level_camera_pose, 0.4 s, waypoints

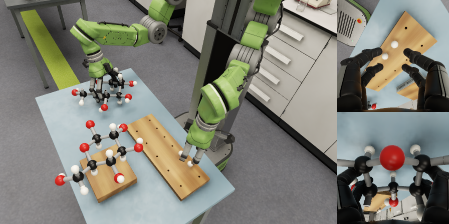R -183 674 722, 29 94 -16, 51 0 86, 92, tips 17 -58 146, 18 50 145, -18 51 145, -18 -51 145. L 121 624 417, -11 99 4, -32 0 -95, 39, tips 18 27 146, 18 -28 146, -18 -27 147, -18 27 147. Base. Camera 716, 6 73 68, 100 -8 0
R454669431529594484551500586092t500500500i500500500m500500500r500500500 L530656354489599504468500405039t500500500i500500500m500500500r500500500 B500500500

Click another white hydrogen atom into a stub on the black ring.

R454669431529594483551500586077t502536499i499452492m499452492r499548493 L537664351490599503471500404040t500500501m500501500
